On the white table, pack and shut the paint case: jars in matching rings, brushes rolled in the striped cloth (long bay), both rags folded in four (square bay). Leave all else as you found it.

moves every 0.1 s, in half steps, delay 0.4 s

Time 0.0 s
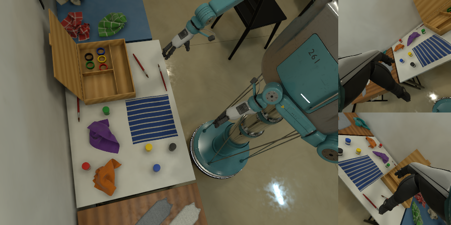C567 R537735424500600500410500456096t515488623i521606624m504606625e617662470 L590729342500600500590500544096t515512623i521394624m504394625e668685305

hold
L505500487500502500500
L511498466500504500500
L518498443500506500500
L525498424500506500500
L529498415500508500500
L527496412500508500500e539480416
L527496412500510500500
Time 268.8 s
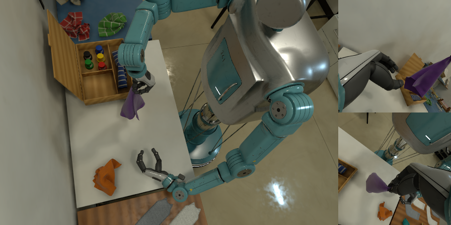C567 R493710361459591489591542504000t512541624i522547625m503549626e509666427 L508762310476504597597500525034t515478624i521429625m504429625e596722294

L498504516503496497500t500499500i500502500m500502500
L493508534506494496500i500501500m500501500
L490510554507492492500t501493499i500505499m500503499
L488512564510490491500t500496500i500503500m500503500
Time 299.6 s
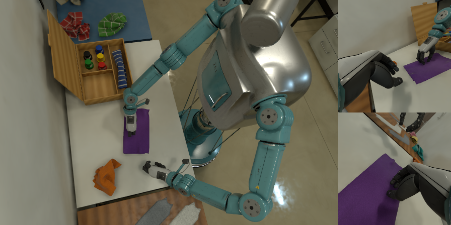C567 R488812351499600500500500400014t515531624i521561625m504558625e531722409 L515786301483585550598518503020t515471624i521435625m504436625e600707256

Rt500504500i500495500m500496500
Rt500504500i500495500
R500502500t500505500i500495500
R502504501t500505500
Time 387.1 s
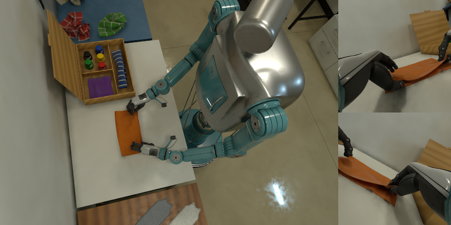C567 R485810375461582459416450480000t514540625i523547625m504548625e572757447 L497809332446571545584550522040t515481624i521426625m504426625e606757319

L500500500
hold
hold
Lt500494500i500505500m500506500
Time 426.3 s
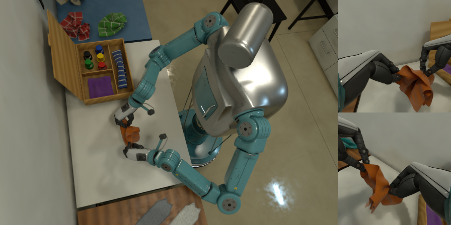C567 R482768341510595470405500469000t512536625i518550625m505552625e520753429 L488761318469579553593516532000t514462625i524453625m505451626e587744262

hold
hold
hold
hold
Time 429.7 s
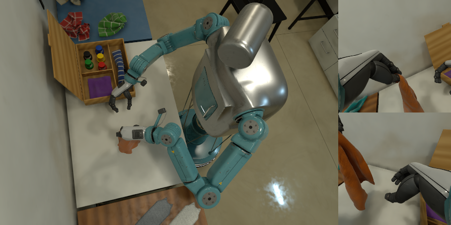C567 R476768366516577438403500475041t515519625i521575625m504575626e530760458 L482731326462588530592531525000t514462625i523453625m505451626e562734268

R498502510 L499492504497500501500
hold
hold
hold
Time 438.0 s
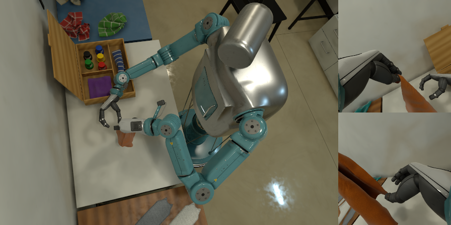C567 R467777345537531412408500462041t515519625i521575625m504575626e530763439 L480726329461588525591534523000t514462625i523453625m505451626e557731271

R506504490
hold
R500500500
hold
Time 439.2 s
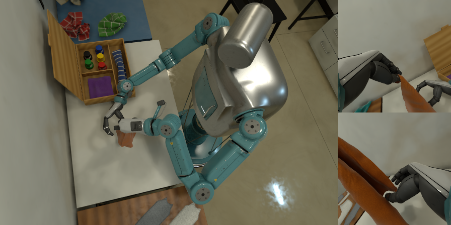C567 R471779338537531412408500462041t515519625i521575625m504575626e532764435 L480726329461588525591534523000t514462625i523453625m505451626e557731271

hold
Rt500506500i500495500m500494500
Rt500505500i500495500m500494500
Rt500505500i500495500m500494500
Rt500505500i500495500m500494500
Rt500505500i500494500m500494500
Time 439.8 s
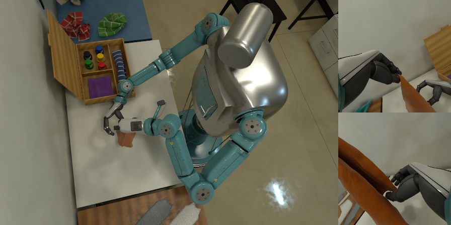C567 R471779338537531412408500462030t516524625i521570625m504569626e532764435 L480726329461588525591534523000t514462625i523453625m505451626e557731271

Rt499505500i500495500m500494500
Rt499505500i500494500m500494500
Rt500505500i500494500m500494500
Rt500505500i500494500m500494500
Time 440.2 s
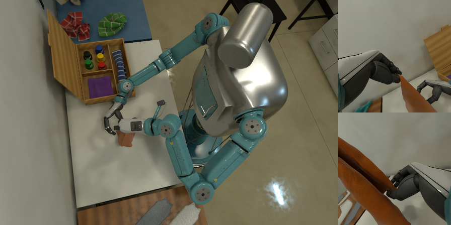C567 R471779338537531412408500462017t516531625i521563626m504561626e532764435 L480726329461588525591534523000t514462625i523453625m505451626e557731271

Rt500506500i500494500m500494500
Rt500506500i500494500
Rt500506499i500494499m500493499
Rt500507499i500493498
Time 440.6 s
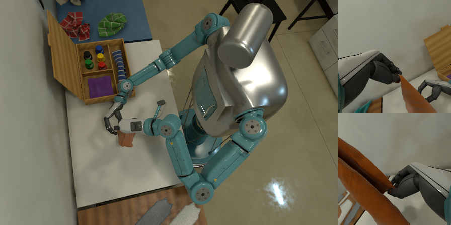C567 R471779338537531412408500462004t515536625i521556626m504554626e532764435 L480726329461588525591534523000t514462625i523453625m505451626e557731271

hold
Rt500506499i499496499m501498499
Rt501514495i499491497m501495497
Rt502521492i498486495m501492496
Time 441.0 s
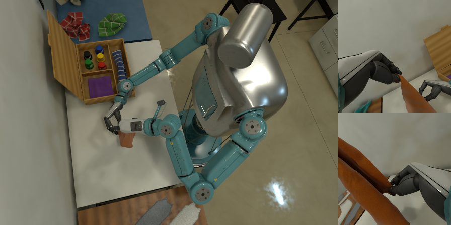C567 R471779338537531412408500462000t515539625i522552626m504549626e532764435 L480726329461588525591534523000t514462625i523453625m505451626e557731271

Rt503523490i498485493m501491495
hold
Ri499485494
hold
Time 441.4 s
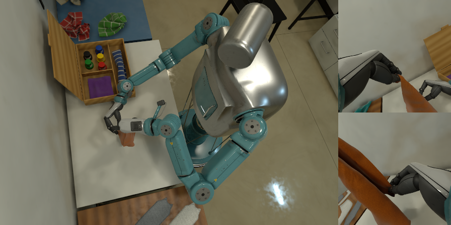C567 R471779338537531412408500462000t515540625i522551626m504549626e532764435 L480726329461588525591534523000t514462625i523453625m505451626e557731271

hold
hold
Rt502523491
hold
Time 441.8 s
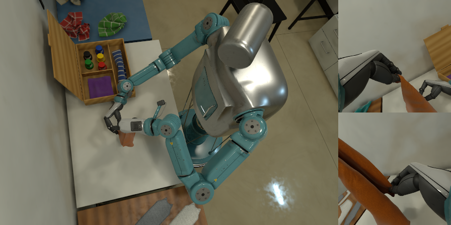C567 R471779338537531412408500462000t515540625i522550626m505548626e532764435 L480726329461588525591534523000t514462625i523453625m505451626e557731271

Ri497487494
hold
hold
hold
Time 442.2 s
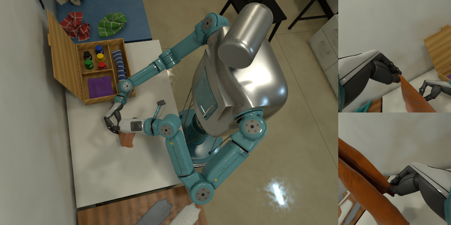C567 R471779338537531412408500462000t515540625i523549625m506548626e532764435 L480726329461588525591534523000t514462625i523453625m505451626e557731271

hold
hold
hold
hold
hold
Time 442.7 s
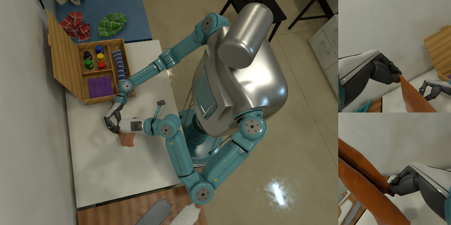C567 R471779338537531412408500462000t515540625i523548625m506548626e532764435 L480726329461588525591534523000t514462625i523453625m505451626e557731271

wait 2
R499490508505502504500 L499502497497504501500
R497480518510502506500 L498504495497506501500
R494472528516504508500 L497506490496508500500
R492468531520504510500 L496506488495510502500
R492464533522504510500 L496508488495512502500
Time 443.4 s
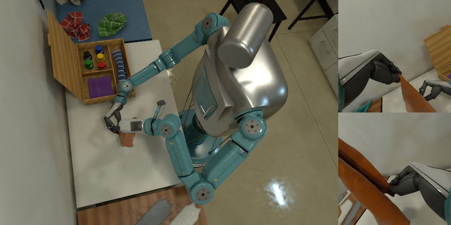C567 R471779338536531412408500462000t515540625i523548625m506548626e532764436 L480726329461588525591534523000t514462625i523453625m505451626e557731271

R493464534522502510500e477480536 L498508489495512502500
R492462533522502510500 L498508489493512502500
R491464535524504511500 L495508490493514502500
R492464533524504511500 L495510490493514502500e515490484
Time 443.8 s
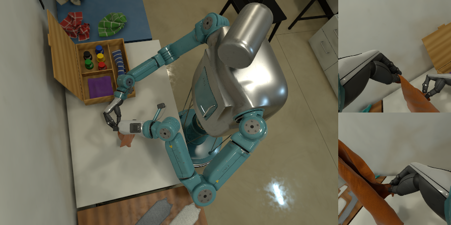C567 R470773344531544416407499464000t515540625i523548625m506548626e529762444 L480728327461589525592536516000t514462625i523453625m505451626e560731268

R492466531524504511500 L496512488494512504500
R493464529524504511500 L496514488494512504500
R494466528524504511500 L495516490493514502500
R494468526525504512500 L495518492493514502500
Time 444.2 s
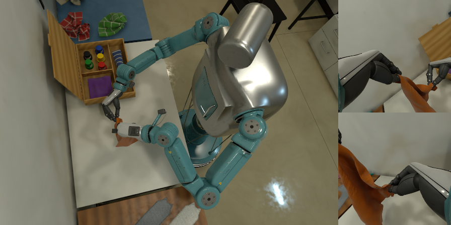C567 R468766351525560424406497467000t515540625i523548625m506548626e525758450 L479729325463589524593537505000t514462625i523453625m505451626e563730265

R493472525525506512500 L495520492495514502500
R493474523524506511500 L497522492495516502500
R495474519524506511500 L497522492495516502500
R495476518524504511500 L496524494495516502500
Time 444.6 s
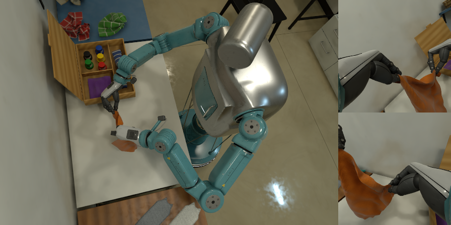C567 R466759359516576437405494469000t515540625i523548625m506548626e520753452 L478733322463590523592539493000t514462625i523453625m505451626e566730263

R495476518524504511500 L494528493497514503500
R496478516525506512500 L494528493496514505500
R495478513525506512500 L494528493494514504500
R495478513524506511500 L496528494495516502500
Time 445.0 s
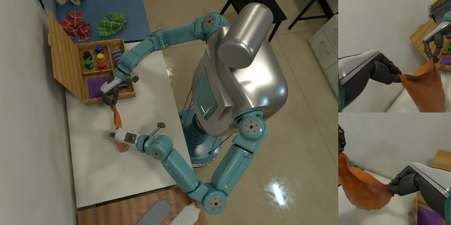C567 R464754364507586450404491472000t515540625i523548625m506548626e516748452 L477738321464590524589540481000t514462625i523453625m505451626e569730262

R494480515522506510500 L496528494495514502500
R495484513521504508500 L496522494497512503500
R496488509515504506500 L495514496497508503500
L497508497
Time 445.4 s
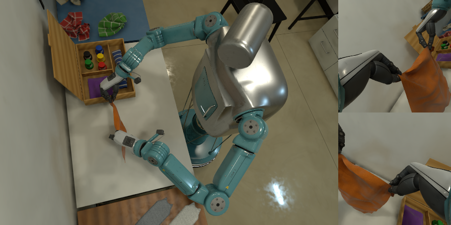C567 R463750367498593464404488474000t515540625i523548625m505548626e512743450 L476743319464590525586542472000t514462625i523453625m505451626e571731261

hold
hold
hold
hold
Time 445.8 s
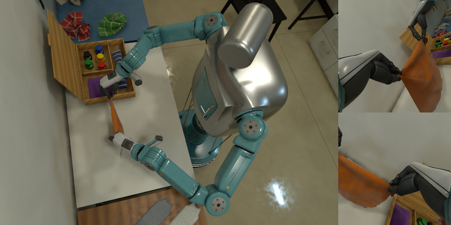C567 R462747370492597476404486476000t515540625i523548625m505548626e509739449 L475747319464590525583543464000t513462625i523453625m505450626e572732261

hold
R500498500500500500500
hold
hold
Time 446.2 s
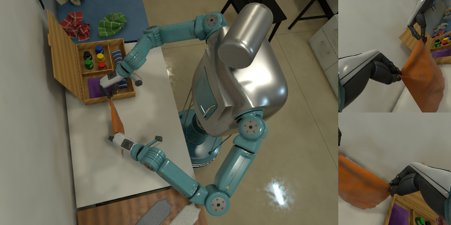C567 R462747370492597476404486476000t515540625i523548625m505548626e509739449 L475747319464590525583543464000t513462625i523453625m505450626e572732261

hold
R499500502
hold
hold
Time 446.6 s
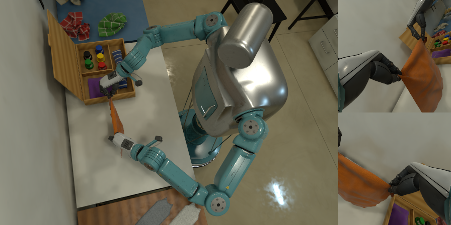C567 R462747370492597476404486476000t515540625i523548625m505548626e509739448 L475747319464590525583543464000t513462625i523453625m505450626e572732261

hold
hold
hold
hold
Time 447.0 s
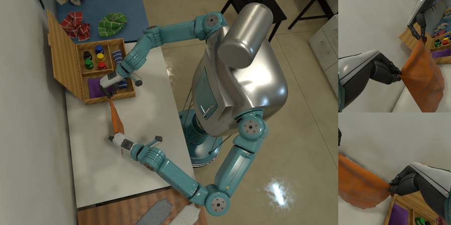C567 R462747370492597476404486476000t515540625i523548625m505548626e509739448 L475747319464590525583543464000t513462625i523453625m505450626e572732261

hold
hold
hold
hold
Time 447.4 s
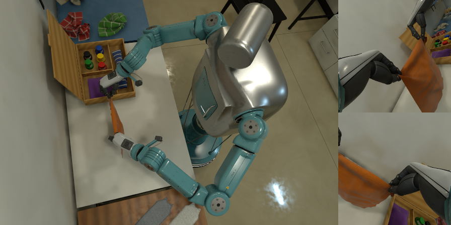C567 R462747370492597476404486476000t515540625i523548625m505548626e509739449 L475747319464590525583543464000t513462625i523453625m505450626e572732261

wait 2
R500502500 L501502498
R502508501 L503510499500502500500
R504516501503498499500 L504520500
R506524502 L508530501499502497500
R507528503503500497500 L509538504499502497500
R514530503 L513538505498504499500
R520530503503500497500 L519536505
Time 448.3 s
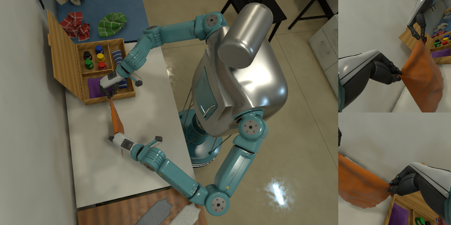C567 R463749370492597477404486475000t515540625i523548625m505548626e510740449 L475749319465590526582543463000t513462625i523453625m505450626e572732261

R526526506503500497500 L526530506
R529524509501500496500 L531528510499502502500
R532522510501500496500 L533524508497502501500
R534522511 L535522509497502501500
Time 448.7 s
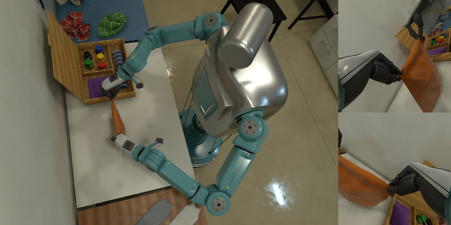C567 R465754370493597479404488475000t515540625i523548625m505548626e512743450 L478756320466590526582542461000t513462625i523453625m505450626e575735261

R535520509503500497500e509508516 L535520509
R533522508 L535520509498502499500
R533522508 L535522509498502499500
R533524508501500498500 L533524508497502501500
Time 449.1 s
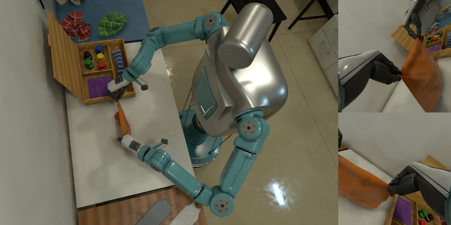C567 R471759372496598480404491475000t515540625i523548625m505548626e515746452 L484762322465590525581542460000t513462625i523453625m505450626e581737260

R531526508501500496500 L532526506
R529528507503500497500 L531526508497502501500
R529528509503500497500 L531528508
R529528509503500497500 L529528507
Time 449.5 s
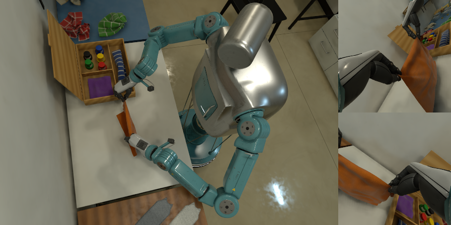C567 R479764374497598481403492475000t515540625i523548625m505548626e517749455 L492767324465591524580542458000t513462625i523453625m505450626e586739259

R529528509503500497500 L529528507497502501500
R528530506 L529528507
R528530506501500496500 L528530506
R527530508 L528530506
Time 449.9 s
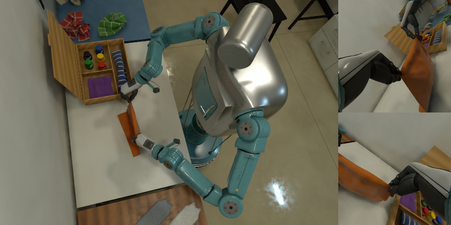C567 R486770376499599483403495475000t515540625i523548625m505548626e521752457 L499773325465591524580542457000t513462625i523453625m505450626e592741259

R527530508503500497500 L528530506497502501500
R527532508 L529530507
R528532506 L529530507
R527528508501500498500 L528528506498500499500
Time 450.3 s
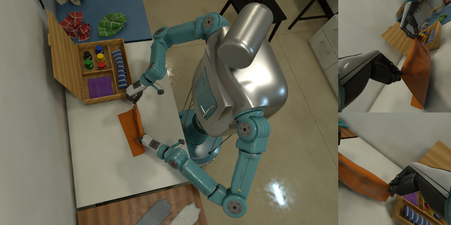C567 R491777377501599485403497475000t515540625i523548625m505548626e524755459 L505779327464591523579542456000t513462625i523453625m505450626e597743259

R523524507501500496500 L521524506497502501500
R516518504 L516518504
R507510503 L508510501
hold
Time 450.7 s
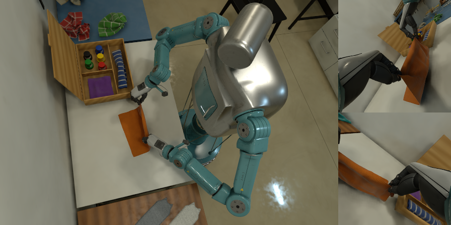C567 R497783379502599486403498475000t515540625i523548625m505548626e528758462 L511785328464591522579542455000t513462625i523453625m505450626e602745261

hold
hold
hold
R496502499501498498500 L506506502500498500500
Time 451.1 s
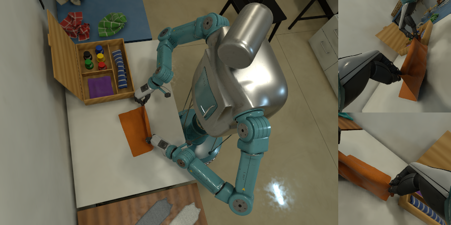C567 R499786379503599487403500475000t515540625i523548625m505548626e530758462 L513787329464591522578542454000t513462625i523453625m505450626e604746261

R493506497501494496500 L510512506500496500500
R486510497501492496500e488488504 L512518509500496500500
R481512495501490496500 L510520508500494500500
R477514493502490494500 L501520503
R474514490504492495500 L493518497
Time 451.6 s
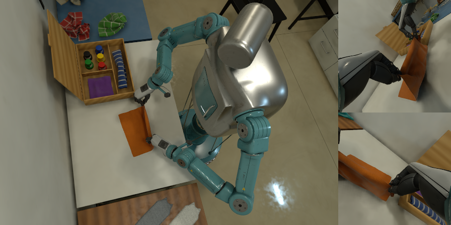C567 R498787379505599487404502473000t515540625i523548625m505548626e530758462 L514789330463591521579542455000t513462625i523453625m505450626e605747262

R473512487504494495500 L484514492
R473512487504496495500 L480512490
R473512487503496497500 L478512490
R475514488503494497500 L478512490
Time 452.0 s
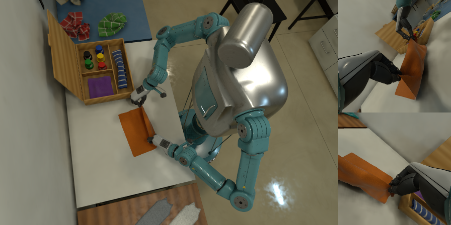C567 R494789377509599490406505467000t515540625i523548625m505548626e527756462 L514793330463591520580542457000t513462625i523453625m505450626e607750265

R475514488503494497500 L478512490
R476516489503496497500 L478514490
R476520489503498497500 L480516490
R476520489503498497500 L482518491
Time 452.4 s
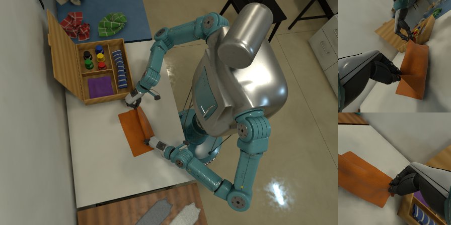C567 R488792375512599493407509463000t515540625i523548625m505548626e524755458 L509795328463591520580542457000t513462625i523453625m505450626e604751265

R478522491 L480518490
R479522492503500497500 L482518491
R482524491503500497500 L482518491
R482524491503500497500 L482520491
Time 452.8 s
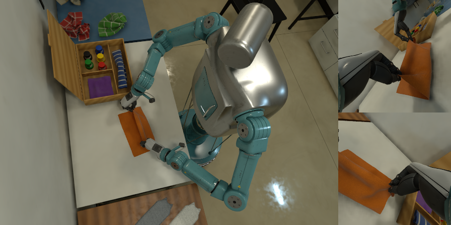C567 R483796373515599496408512462000t515540625i523548625m505548626e522754454 L505799326463591520580542457000t513462625i523453625m505450626e600751265

R482524491503500497500 L481520493
R481524493503500497500 L483520494
R481526493501500496500 L484520492
R483526494501500496500 L484520492
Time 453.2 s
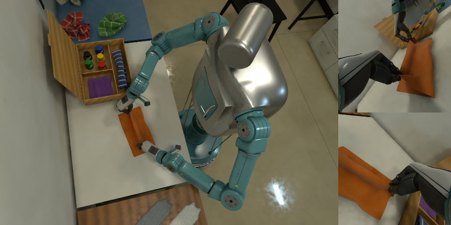C567 R480801371517599498409515462000t515540625i523548625m505548626e521754450 L501802324463591520580542457000t513462625i523453625m505450626e597751266

R481524493503500497500 L484520492
R482524491503500497500 L484518492
R486520492503500497500 L486514492
R491514496 L491512496
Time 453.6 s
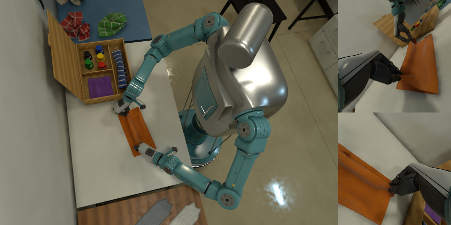C567 R476807369520598500409519463000t515540625i523548625m506548626e520754445 L497807323463591520580542457000t513462625i523453625m505450626e593751266

hold
R498502499
L500500500
hold
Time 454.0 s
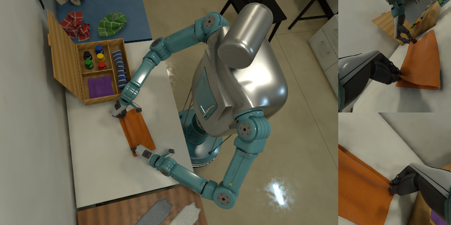C567 R473810368522598502410521463000t515540625i523548625m505548626e520754441 L495810321463591520580542457000t513462625i523453625m505450626e590751267

hold
Rt503520492i497491496m499494497 Lt504479492i496510495m500507496
Rt502509496i498500499m499502499 Lt503490496i498500499m499500498
Rt501496499i499511501m499512500 Lt502502499i499490501m499491500
Rt501490500i499514501m500511499 Lt503507500i501486502m500488500
Rt501488500i499513500m500513500 Lt503508500i500485501m501489499
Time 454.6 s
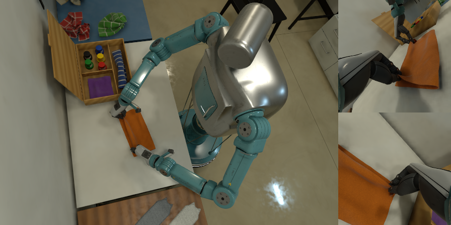C567 R473810368522598502410521463000t514540625i523548625m505548626e520754441 L495810321463591520580542457000t513462625i522453625m505450626e590751267

Rt500492500i499507499m500507500 Li500491499m500494499
Rt500497500i500501499m500503500 Li500498499m500499499
hold
Rm500499500 Lt499500500
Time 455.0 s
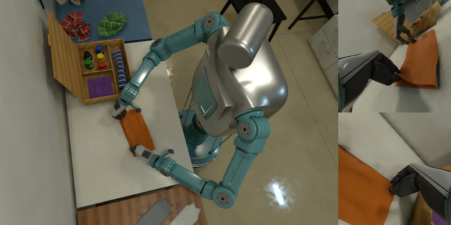C567 R473810368522598502410521463012t515534624i521561626m504560625e520754441 L495810321463591520580542457012t515466624i521440626m504439626e590751267

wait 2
R494500500 L497500492
R487502499 L492500486
R480502501 L489500479
R476502501 L488500476
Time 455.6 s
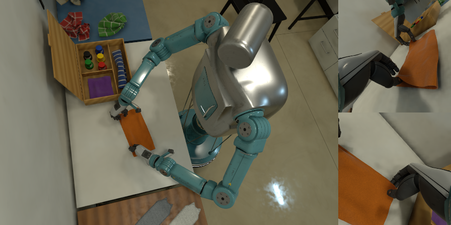C567 R473810368522598502410521463017t515531624i521562625m504562625e520754441 L495810321463591520580542457017t515469624i521438625m504438625e590751267

R473500503 L487498472
R474498501 L489496472
R477494500 L492494471
R479490498 L495488474
